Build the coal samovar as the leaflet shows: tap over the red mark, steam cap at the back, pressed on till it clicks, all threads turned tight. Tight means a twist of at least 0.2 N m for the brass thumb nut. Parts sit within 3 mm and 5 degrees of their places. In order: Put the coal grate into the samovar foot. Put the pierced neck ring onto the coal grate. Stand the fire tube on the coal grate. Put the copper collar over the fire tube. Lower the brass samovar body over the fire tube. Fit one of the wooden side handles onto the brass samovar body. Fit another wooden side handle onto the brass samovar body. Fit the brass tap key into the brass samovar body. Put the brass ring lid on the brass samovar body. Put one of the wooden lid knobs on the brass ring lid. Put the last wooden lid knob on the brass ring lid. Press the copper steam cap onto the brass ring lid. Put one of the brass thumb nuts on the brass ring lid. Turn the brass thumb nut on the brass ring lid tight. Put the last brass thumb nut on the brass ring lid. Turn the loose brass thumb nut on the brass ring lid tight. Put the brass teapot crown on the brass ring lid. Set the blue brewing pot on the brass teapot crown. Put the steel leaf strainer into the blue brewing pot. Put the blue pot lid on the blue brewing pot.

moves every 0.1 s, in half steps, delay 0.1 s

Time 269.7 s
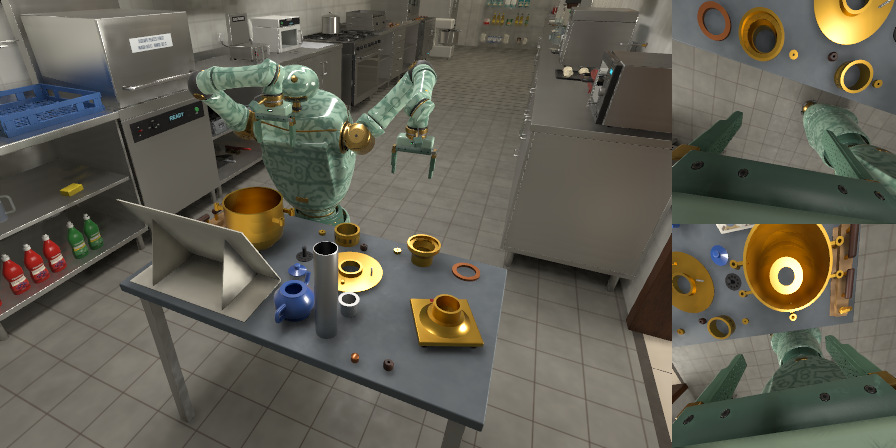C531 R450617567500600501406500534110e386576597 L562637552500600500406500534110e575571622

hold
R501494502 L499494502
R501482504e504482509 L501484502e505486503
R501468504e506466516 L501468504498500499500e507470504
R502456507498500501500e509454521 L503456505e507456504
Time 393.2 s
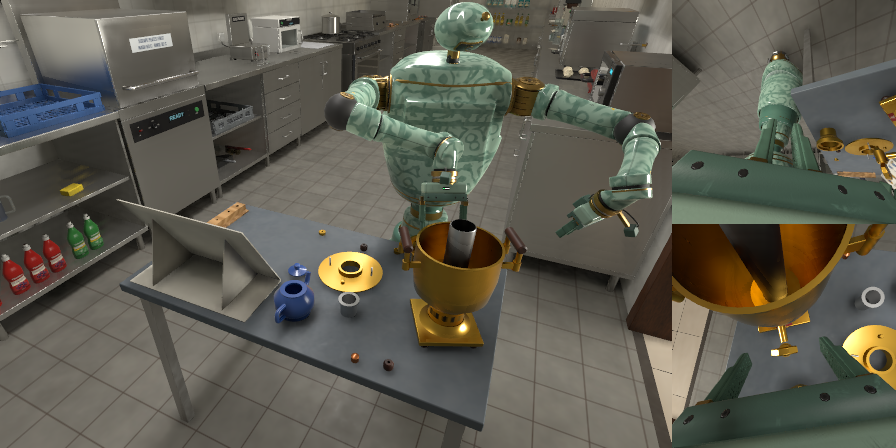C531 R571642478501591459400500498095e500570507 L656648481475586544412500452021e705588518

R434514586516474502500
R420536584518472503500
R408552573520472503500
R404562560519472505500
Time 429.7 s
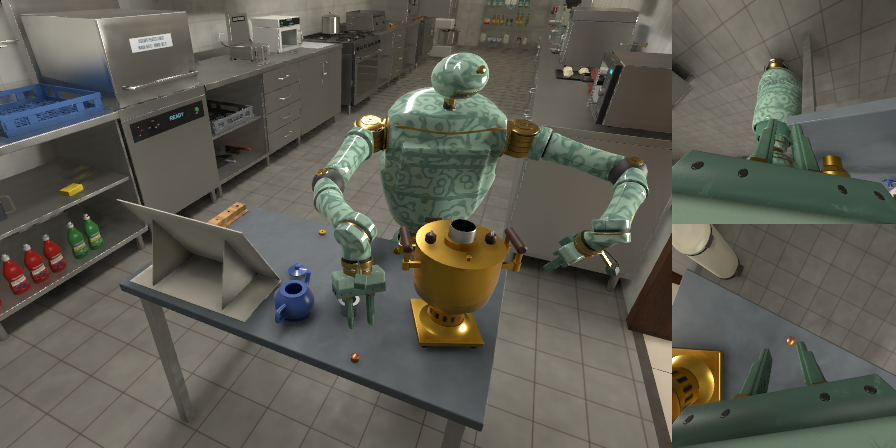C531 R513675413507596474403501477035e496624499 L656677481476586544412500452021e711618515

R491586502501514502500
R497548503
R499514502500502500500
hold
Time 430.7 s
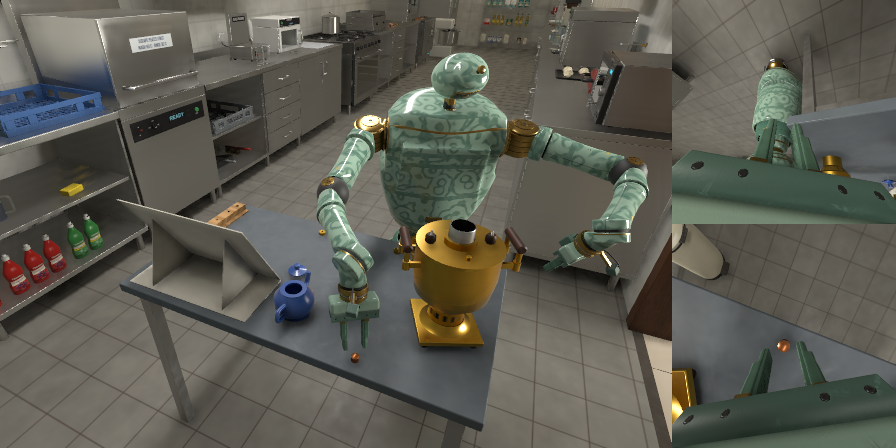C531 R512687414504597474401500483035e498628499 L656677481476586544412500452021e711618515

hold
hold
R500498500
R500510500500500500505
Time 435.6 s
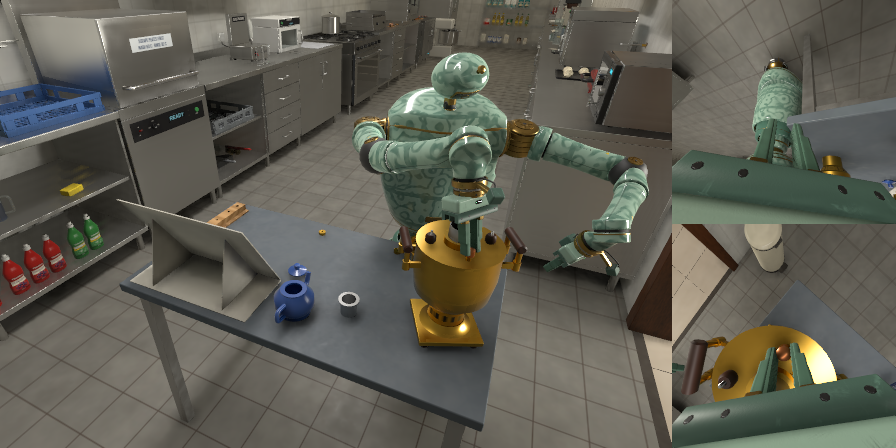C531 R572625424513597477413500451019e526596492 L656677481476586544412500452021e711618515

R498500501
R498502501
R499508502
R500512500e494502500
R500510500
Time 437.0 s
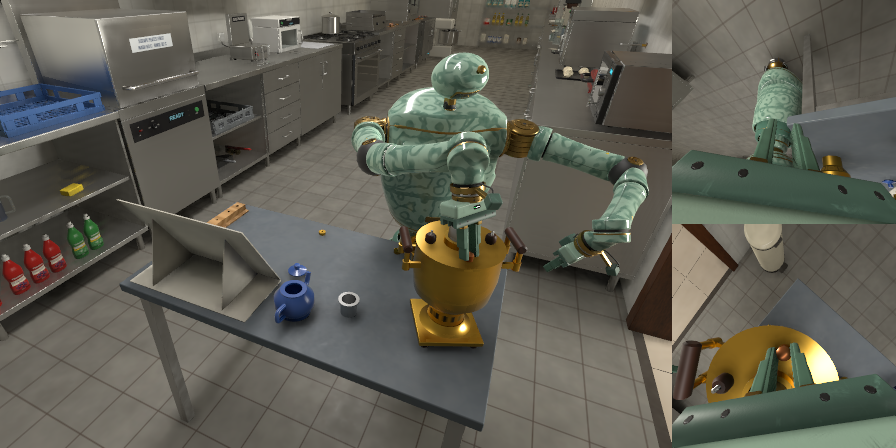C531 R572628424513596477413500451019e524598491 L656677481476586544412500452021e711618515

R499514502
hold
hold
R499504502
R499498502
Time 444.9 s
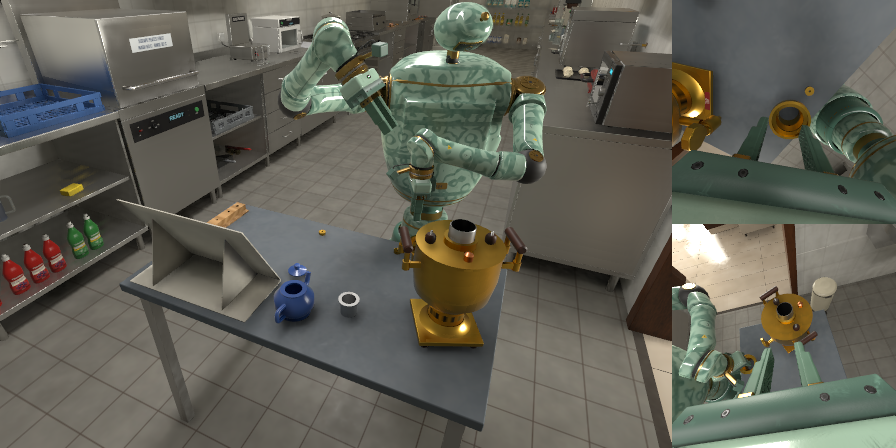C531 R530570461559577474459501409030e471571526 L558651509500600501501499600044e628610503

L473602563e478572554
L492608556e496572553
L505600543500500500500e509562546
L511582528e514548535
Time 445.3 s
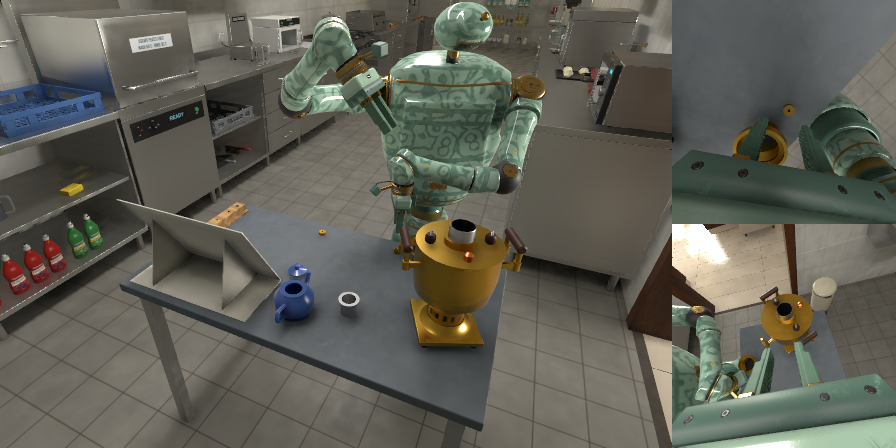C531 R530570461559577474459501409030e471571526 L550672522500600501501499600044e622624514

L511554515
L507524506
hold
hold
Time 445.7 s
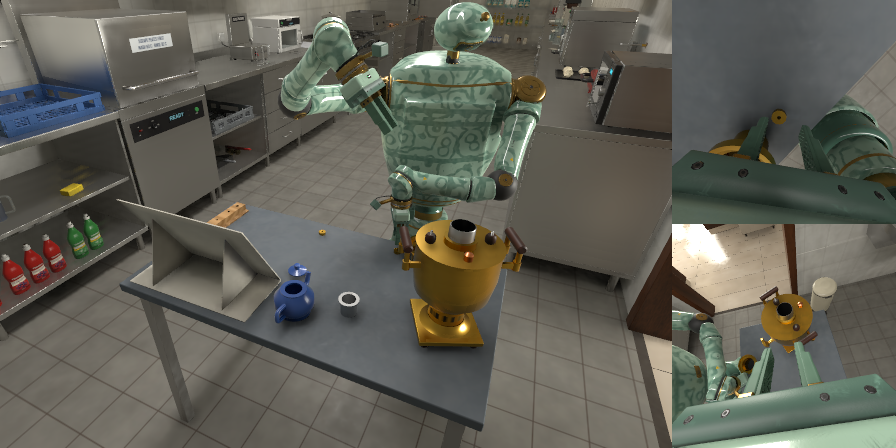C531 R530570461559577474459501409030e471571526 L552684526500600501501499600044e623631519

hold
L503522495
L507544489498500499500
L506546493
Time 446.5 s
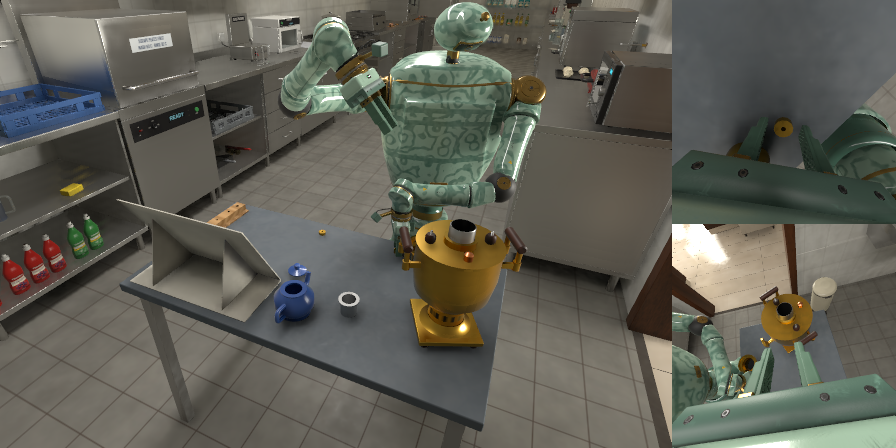C531 R530570461559577474459501409030e471571526 L553696524500600500501500600044e624634523

hold
L500500500
hold
L500498500499500502460
L500498500499500502460
L500500500500500500465
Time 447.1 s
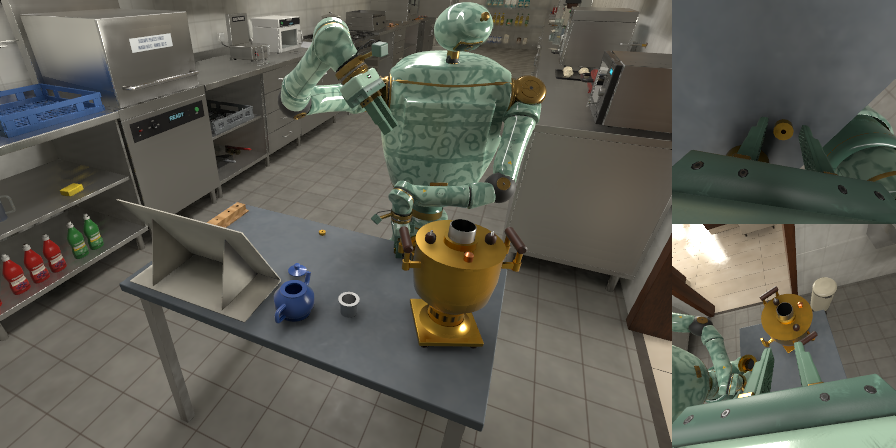C531 R530570461559577474459501409030e471571526 L553696524499600500501500600024e625635523

hold
L499496502
L498474501500494500500
L494448498500488500500
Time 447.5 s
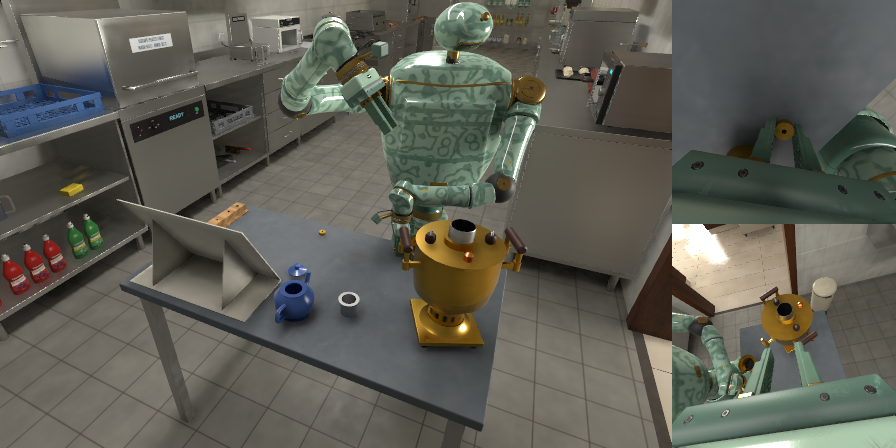C531 R530570461559577474459501409030e471571526 L553696524500600500501500600024e624635523

L483420495500472500500
L470400490501458498500
L462390478501450498500
L465386466501448498500
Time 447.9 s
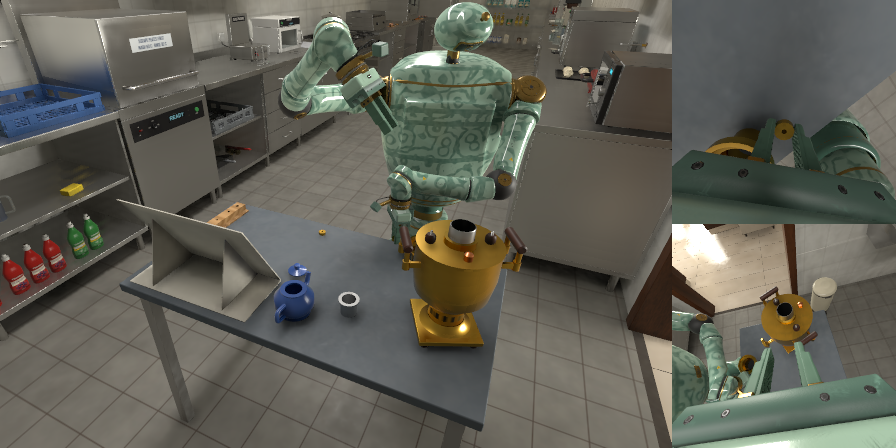C531 R530570461559577474459501409030e471571526 L549681523499600500482500598024e621629519

L479388453502446501500
L495392441500446500500
L512398431500448500500
L524404426500448500500
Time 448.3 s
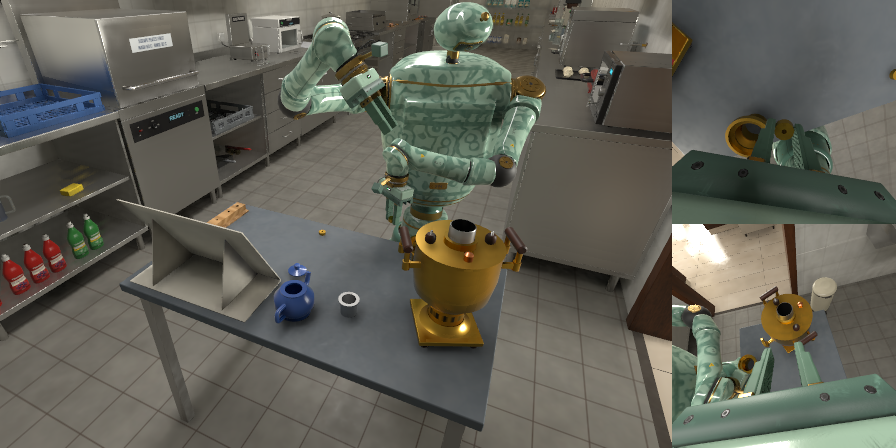C531 R530570461559577474459501409030e471571526 L545654511499600500441499581024e617609507

L538412419501446498500
L547420415501446498500e541432463
L555428415500448500500e547444469
L562432415500448500500
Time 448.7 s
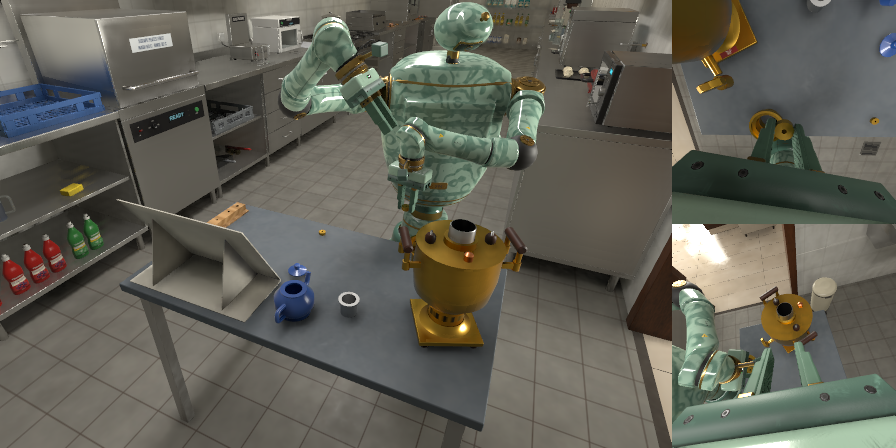C531 R530570461559577474459501409030e471571526 L553635494499600500414499552024e626594499

L568438414500448500500
L572444415501448498500
L576448415501448498500
L579452413501448498500
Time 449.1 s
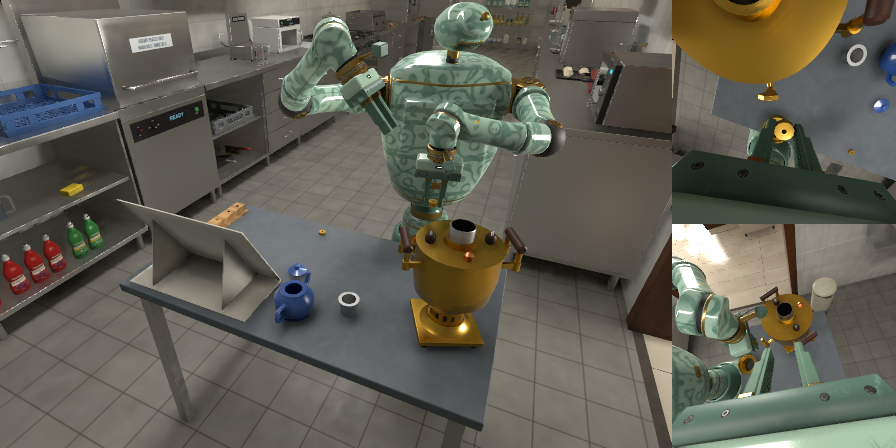C531 R530570461559577474459501409030e471571526 L568622476499600501401499515024e638582494

L582458414500448500500e547468494
L584466417498448499500e542476497
L585474419499450498500e537478499
L582482424499452498500
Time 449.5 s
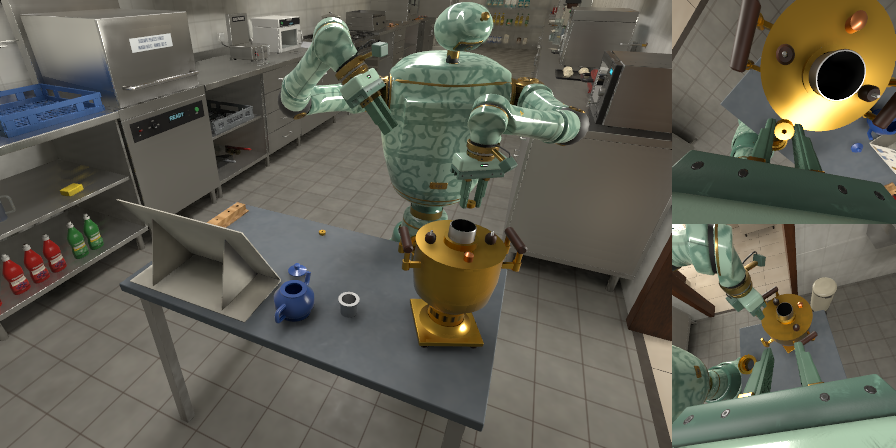C531 R530570461559577474459501409030e471571526 L586614457499600501403499476024e647575494

L565498441498460499500
L548512459498472499500
L526512480498484499500
hold
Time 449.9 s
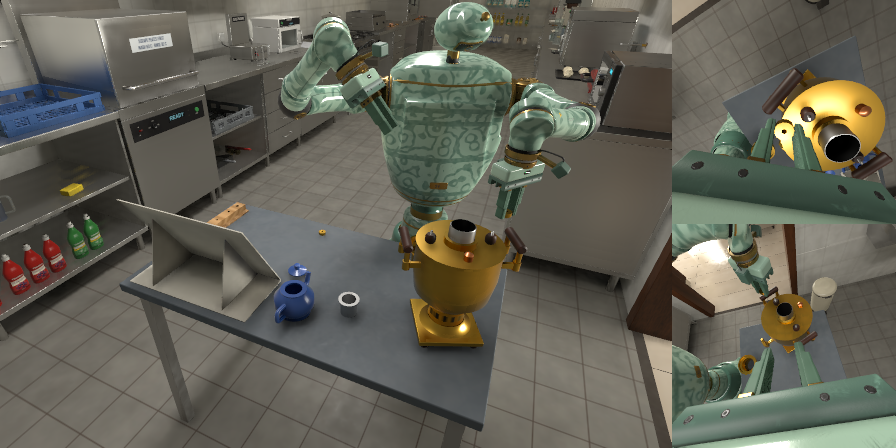C531 R530570461559577474459501409030e471571526 L599614446499600501413500451024e651575494

hold
hold
hold
hold
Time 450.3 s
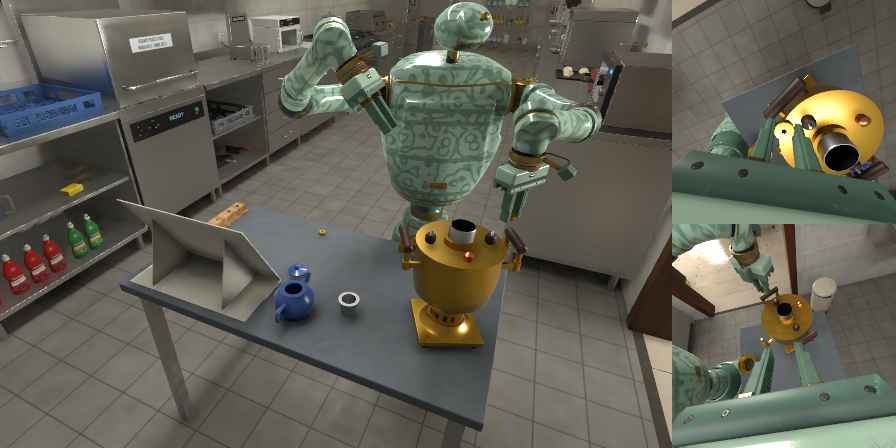C531 R530570461559577474459501409030e471571526 L599615445499600500413499450024e651575494

hold
L498500501
hold
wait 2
L479504492
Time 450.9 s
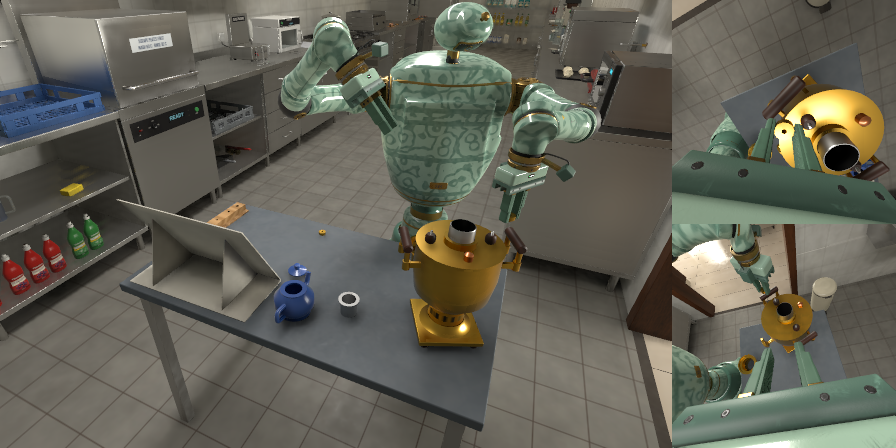C531 R530570461559577474459501409030e471571526 L599615445499600500413499451024e651575494

L459512483501500498500
L452516479
L459512483
L478506490
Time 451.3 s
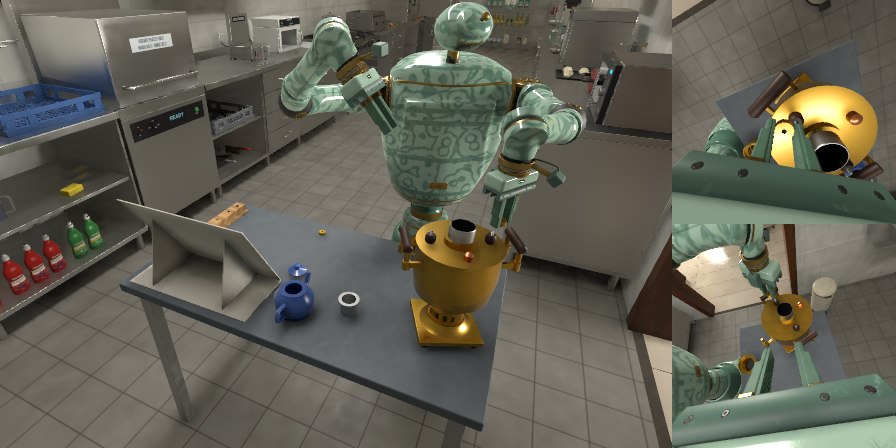C531 R530570461559577474459501409030e471571526 L591618442500600501413501451024e637575494

hold
hold
hold
L499500502498500499500
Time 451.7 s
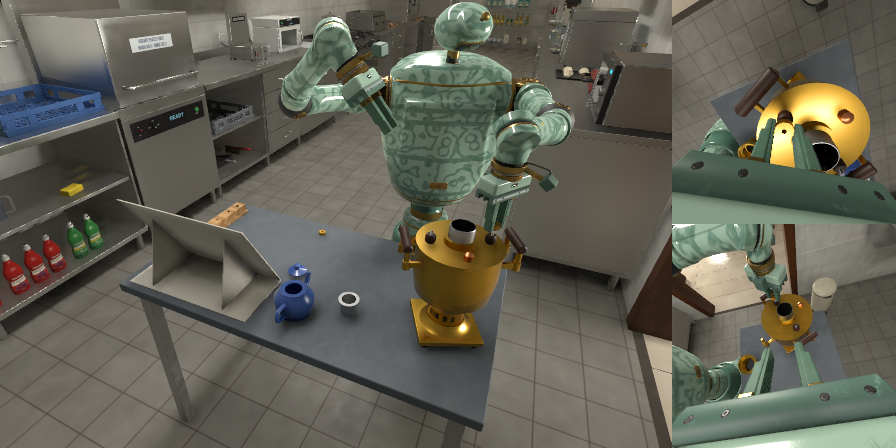C531 R530570461559577474459501409030e471571526 L589618441500600500413500451024e635575495

L499502502
L499508502
L499514502
L500510500
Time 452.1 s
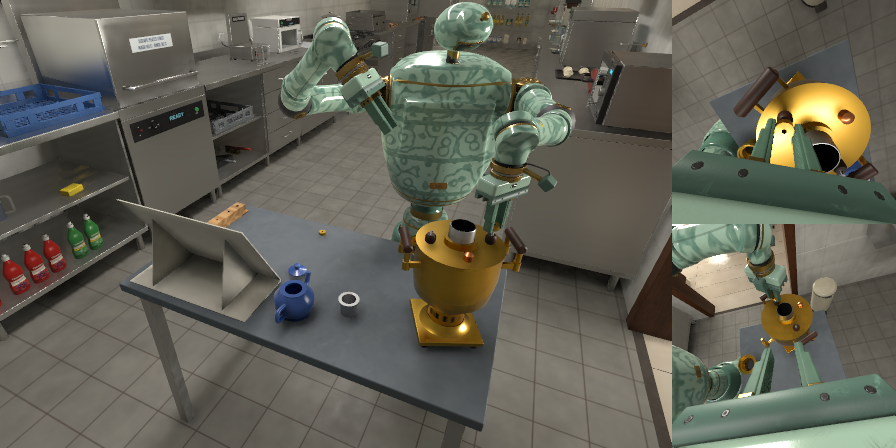C531 R530570461559577474459501409030e471571526 L589620441500600500413500451024e636577495

hold
hold
L499500502
L501504502
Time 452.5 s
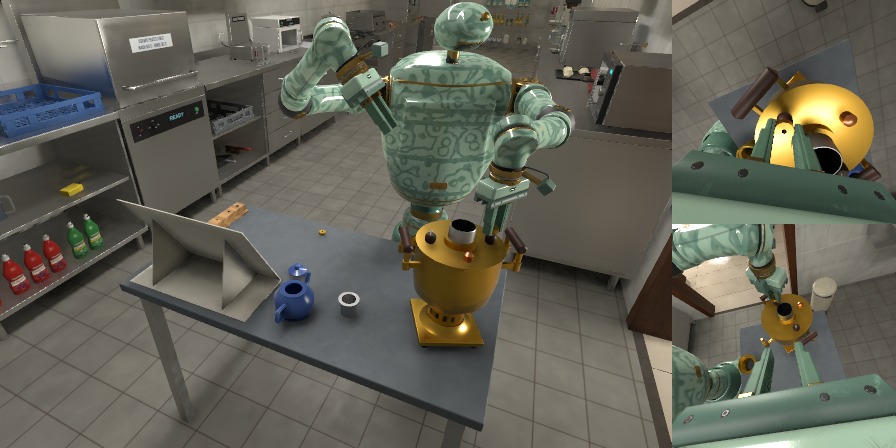C531 R530570461559577474459501409030e471571526 L589621441500600500413500450024e636577495

hold
hold
hold
R512516495498500501540
R526534486498500501540
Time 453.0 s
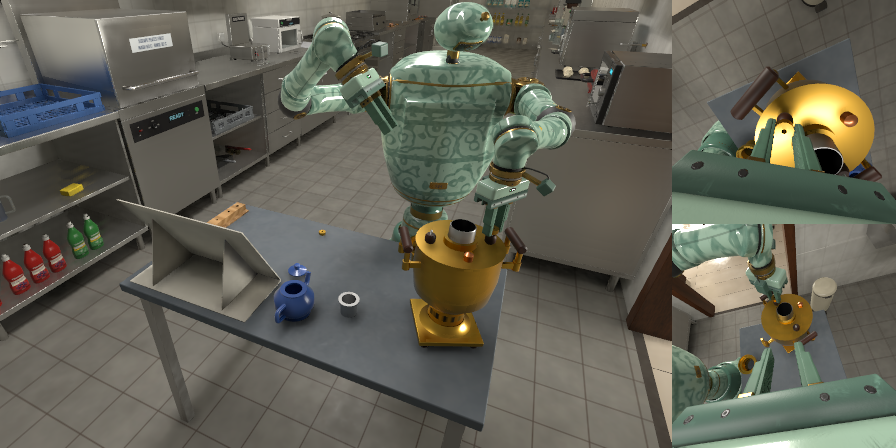C531 R531570461559577474459500409030e471572526 L589621441500600499413500450024e636577494

R543554478498500499540
R554570475500500500517
R559580472
R564582469
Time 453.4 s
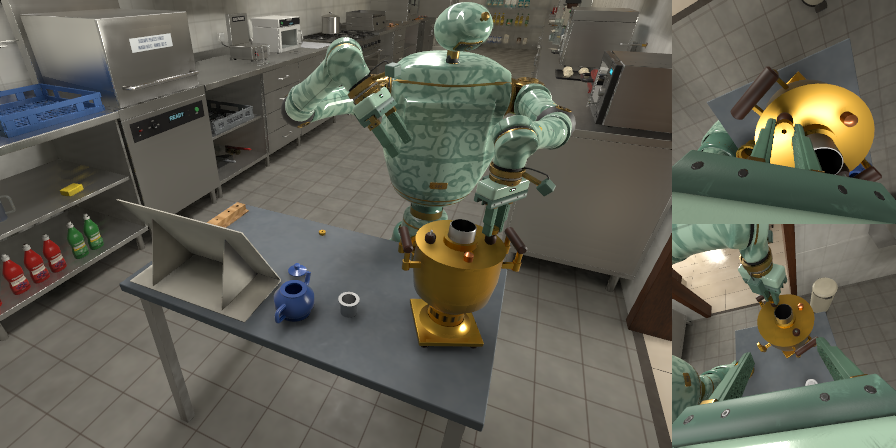C531 R538581457559577473459500409087e474578523 L589621441500600499413500450024e636577494

R568584468498502499500
R568586470
R563584471
R561580471
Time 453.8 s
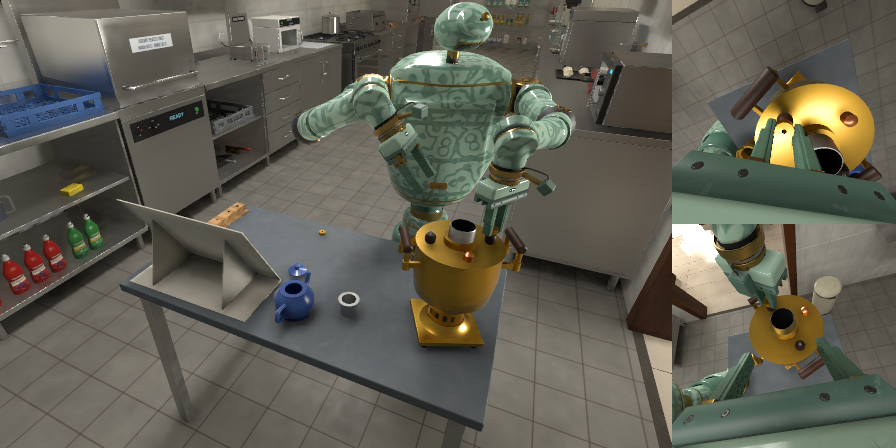C531 R554602449558577473459499409087e484590516 L589621441500600499413500450024e636577494

R552568476
R540552482
R521526491
R509508498
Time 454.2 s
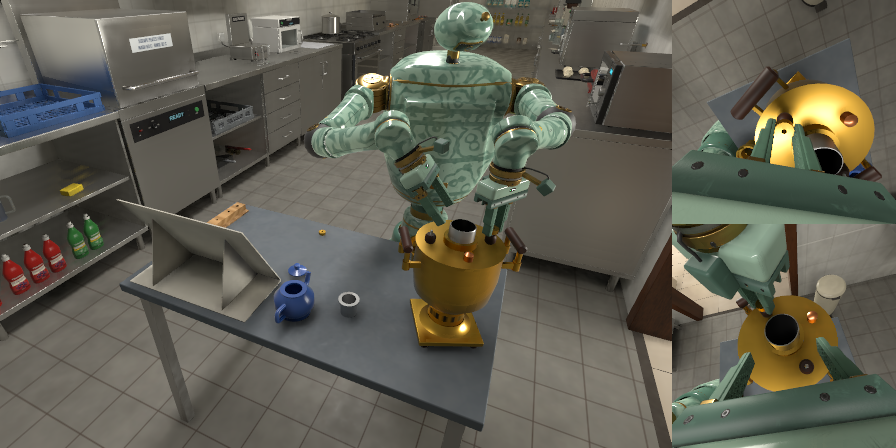C531 R564614445558576473459499409087e490596514 L589621441500600499413500450024e636577494

hold
hold
R519524491
R538550483
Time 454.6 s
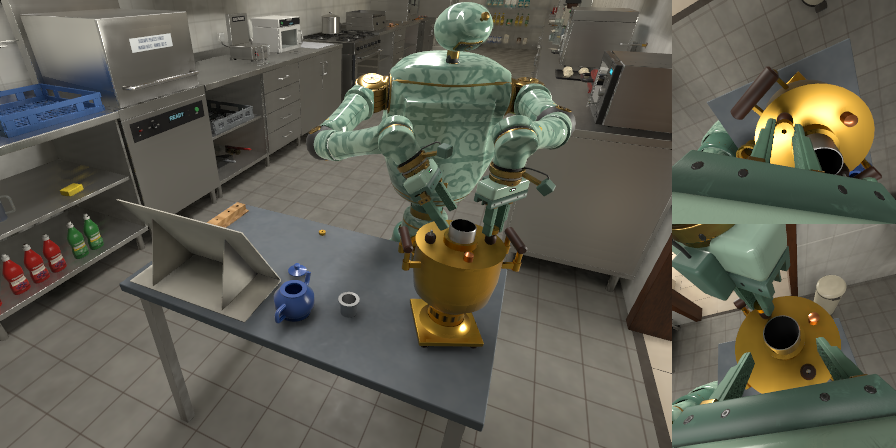C531 R565616444558576473458499409087e491596513 L589621441500600499413500450024e636577494

R542556482502500501500
R535544486
R520526493
hold
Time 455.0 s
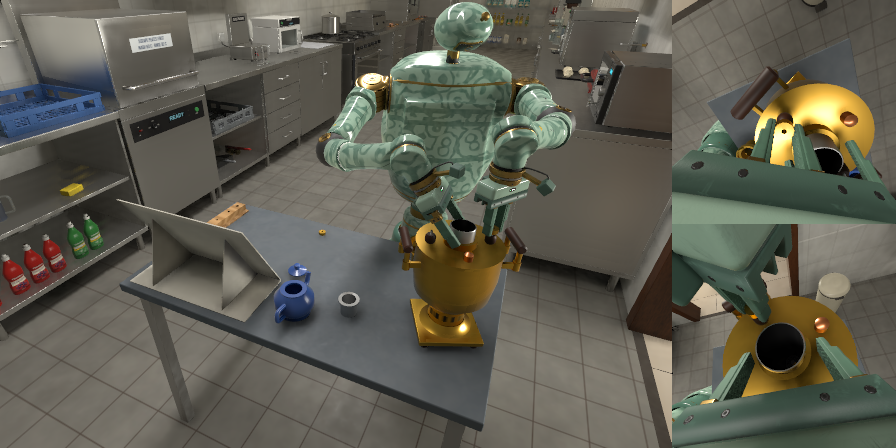C531 R573627441558577474459500409087e499602511 L589621441500600499413500450024e636577494

hold
hold
R500500500500500500460
R500500500500500500460
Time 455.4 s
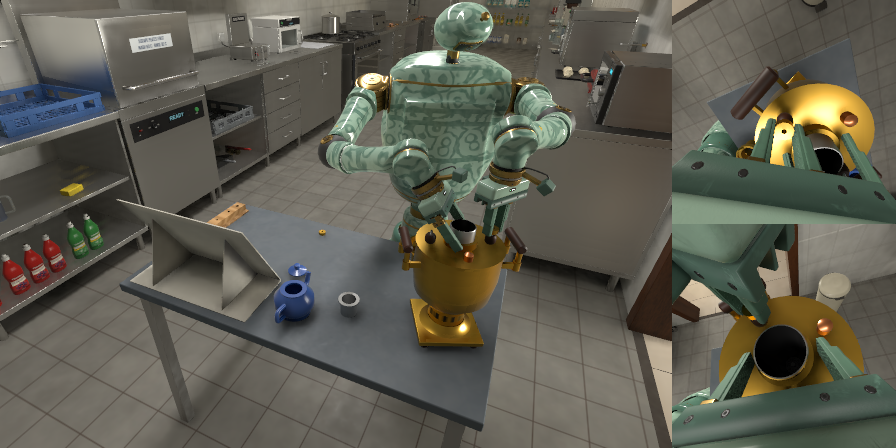C531 R573627440558577473458500409078e499602511 L589621441500600499413500450024e636577494

R501498502500500500460
R500498500500502500490
R500498500500502500490 L499500502500526500500
R500498500500500500490 L499500502502570501500
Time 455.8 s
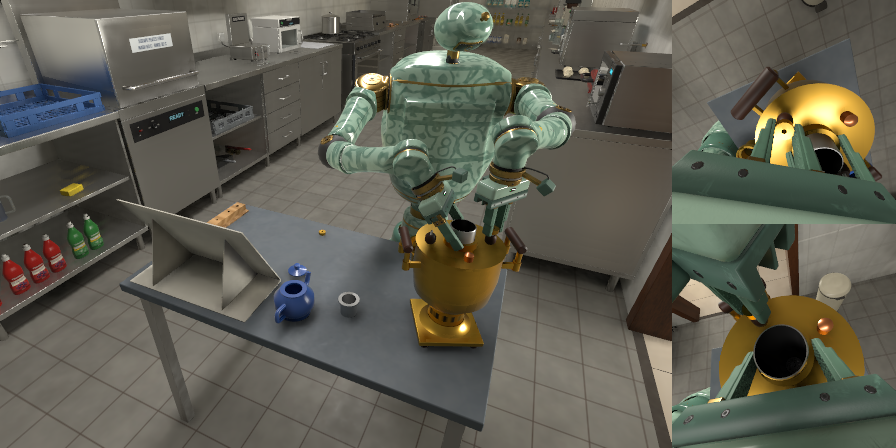C531 R573627440558577473458500409075e499602511 L589621441500600499410500457024e636577495

L499500502502602501500
L499502502501612502500
L499502504501612502500
L499502504501612502500
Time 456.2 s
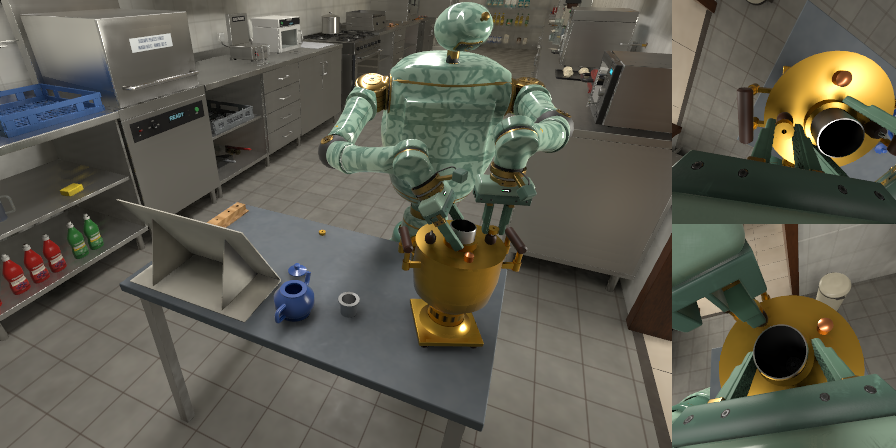C531 R573627440558577473459500409075e499602511 L589621441499600500406499533024e636580495

L497502503502614501500
L497502503502614501500
L497502503501614502500
L497502505503612503500
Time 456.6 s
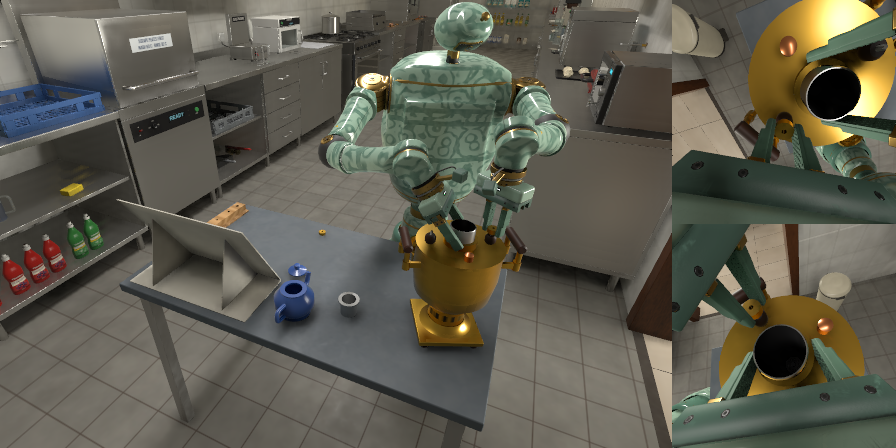C531 R573627440558577474459500409075e499602511 L589621440499600500462500592024e634583495

L497502505503612503500
L497502505503614503500
L497502505501614502500
L497502505502614501500
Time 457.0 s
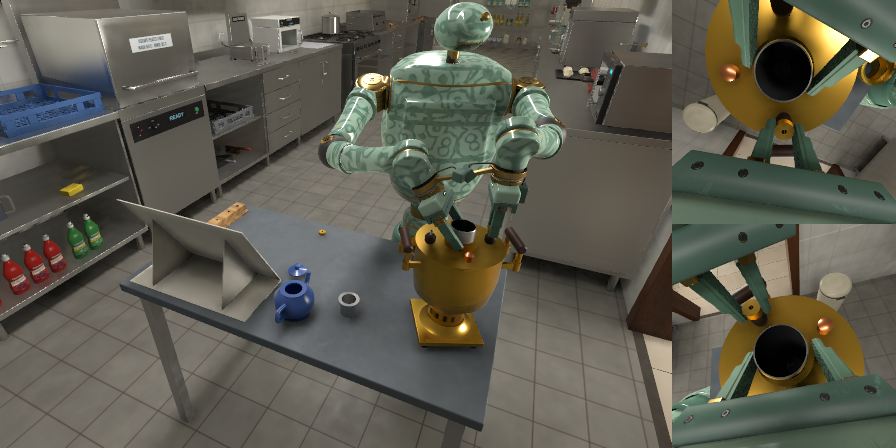C531 R573627441558577474459500409075e499602511 L589621440499600500543500590024e633585495

L497502505504612501500
L498502506504612501500
L498502506501614502500
L499502504501614502500
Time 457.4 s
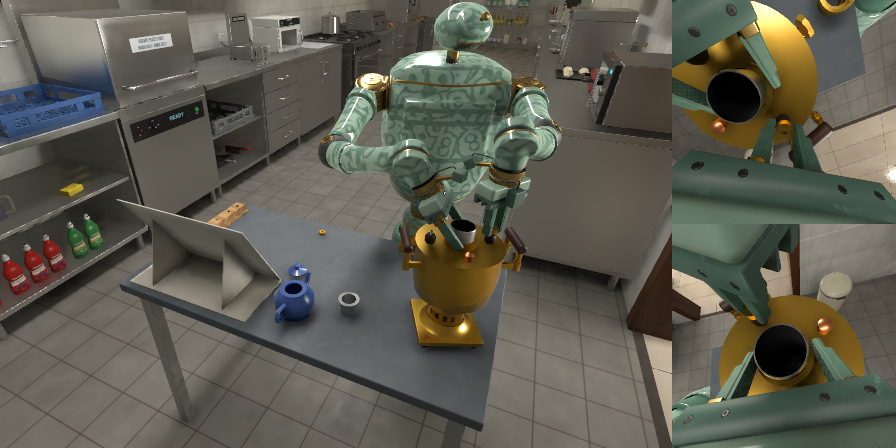C531 R573627441559577474460500409075e499602511 L589621441500600501592500538023e631585496

L499502502502612501500
L499502502502612501500
L499502504501614502500
L497502503503614503500
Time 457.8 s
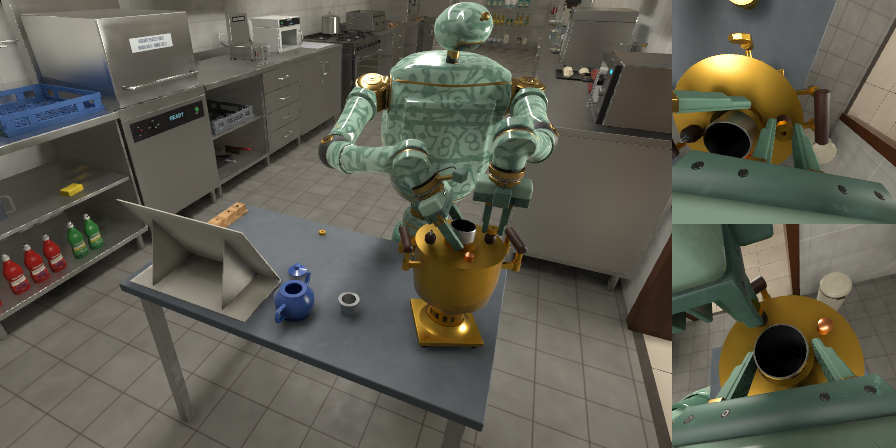C531 R573627441558577474459500409075e499602511 L589621441501600500585499448023e629588497

L497502503503614503500
L497502503501614502500
L497502503501588502500
L497502505501542502500
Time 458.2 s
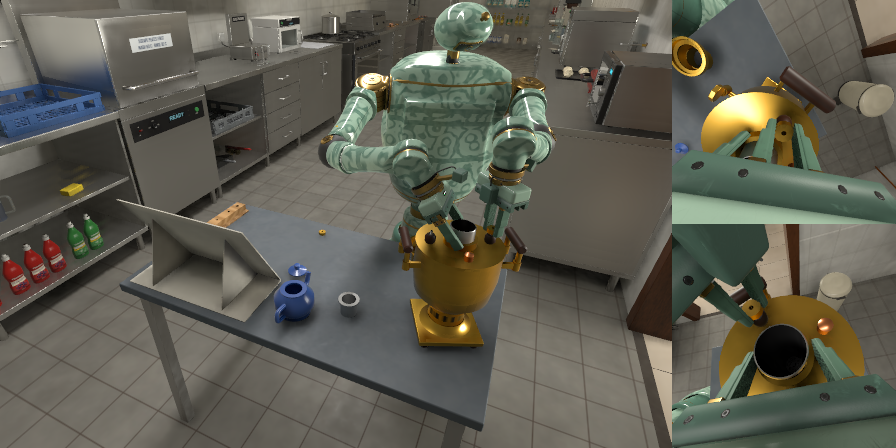C531 R573627441558577474459500409075e499602511 L589621440501600499525499403023e628589497

L497502505502512501500
hold
hold
L497502505501500502511
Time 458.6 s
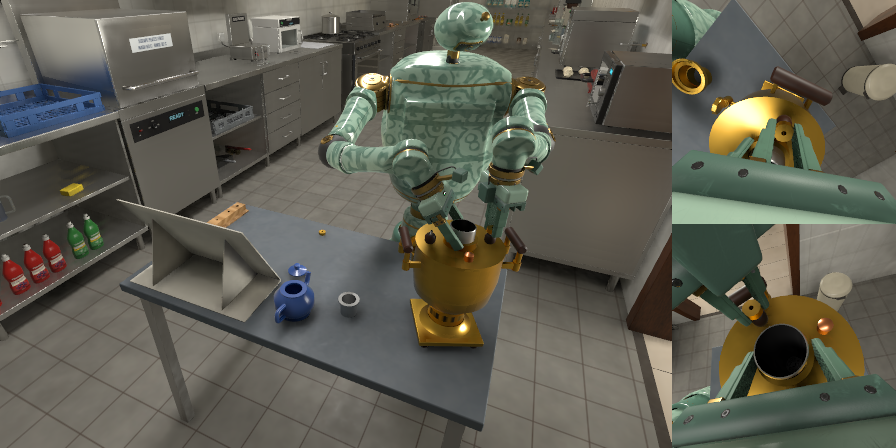C531 R573627441558577474460500409075e499602511 L589621440502600499520499402023e628589497

hold
L497502503
hold
L500498500502474501500
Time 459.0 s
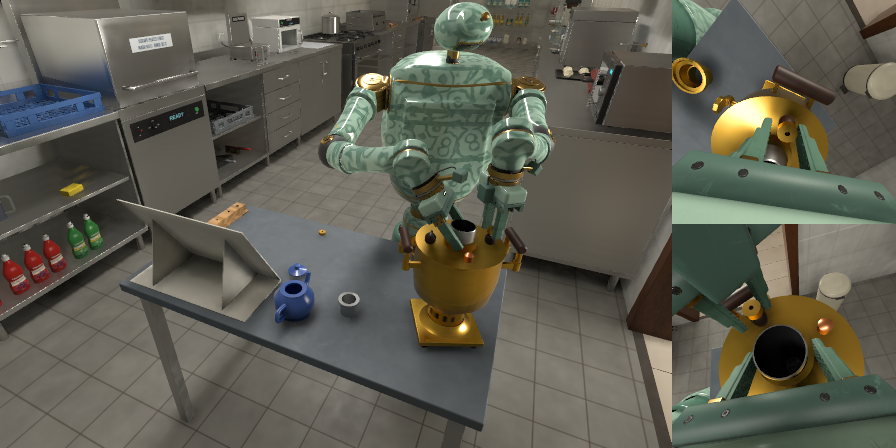C531 R573627440558577473459500409075e499602511 L589621441501600499520499402034e628590497

L502498501501430498500
L501498502499398498500
L501498502499388498500
L500498500498386499500
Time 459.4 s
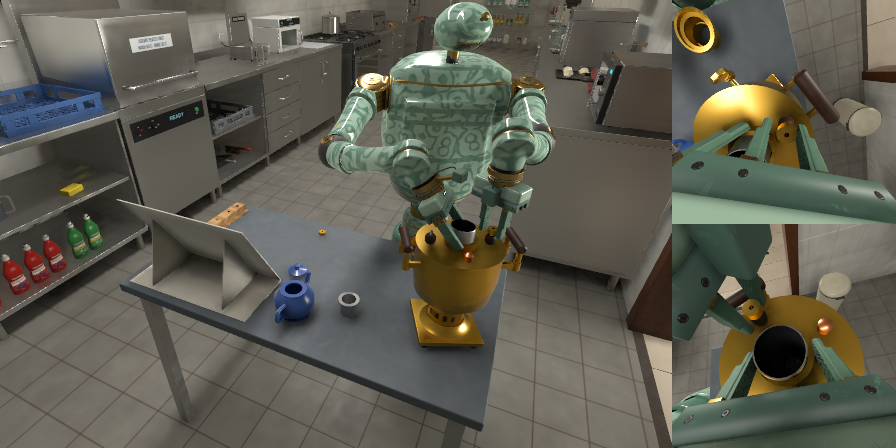C531 R573627440558577473458500409075e499602511 L589621441501600501575500434034e629588497

L500498500498386499500
L499498502499386498500
L499498502499388498500
L499498502498388499500
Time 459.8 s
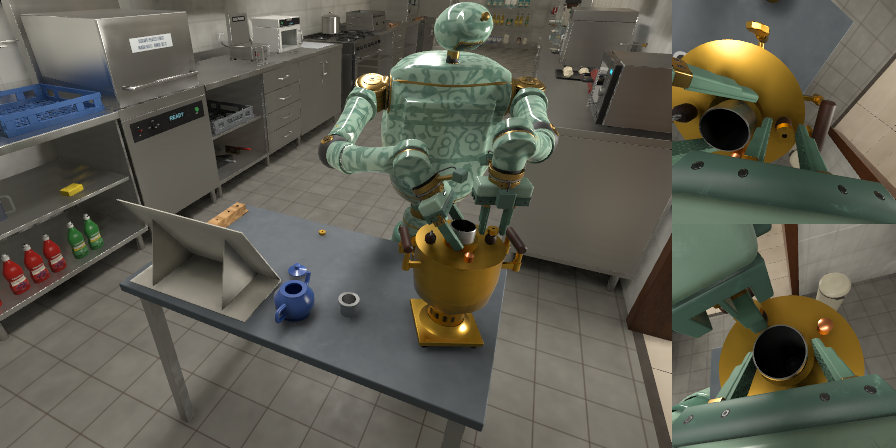C531 R573627440558577473458500409075e499602511 L589621441501600501599499513034e630587496

L502498501498386499500
L502498501500386500500
L499498502501388498500
L499498502501386498500
